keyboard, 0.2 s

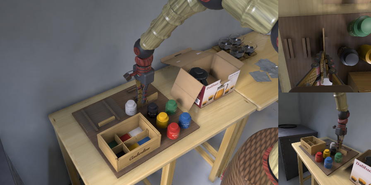R 27 835 875, 0 100 0, 58 0 -82, 2. Camera 1640, 1 67 74, 100 -1 0

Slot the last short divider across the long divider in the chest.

> r12 x2
